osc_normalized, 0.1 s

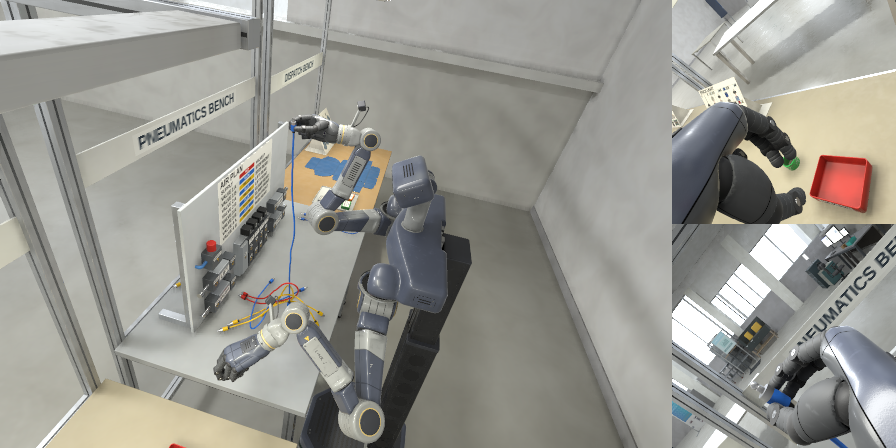R 445 -44 1660, 61 79 -1, 79 -61 7, 9, tips 14 35 124, 23 60 125, 5 59 124, -10 43 56, -22 42 51. L 405 452 1154, 17 13 -98, -77 -60 -21, 27, tips 15 -26 124, 23 -68 125, 6 -68 125, -10 -40 66, -22 -39 60. Base. Camera 125 981 2047, 12 -82 -55, -96 -24 14

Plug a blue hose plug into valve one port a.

[0.000, 0.000, 0.000, 0.000, 0.000, 0.000, 1.00, 0.000, 0.000, 0.000, 0.000, 0.000, 0.000, 0.000, 0.000, 0.000, 0.000, 0.000, 0.000, 0.000, 0.000, 0.000, 0.000, 0.000, 0.000, 0.000, 0.000, 0.000, 0.43, 0.000, 0.000, 0.000, 0.000, 0.000, 0.000, 0.000, 0.000, 0.000, 0.000, 0.000, 0.000, 0.000, 0.000, 0.000, 0.000, 0.000, 0.000]
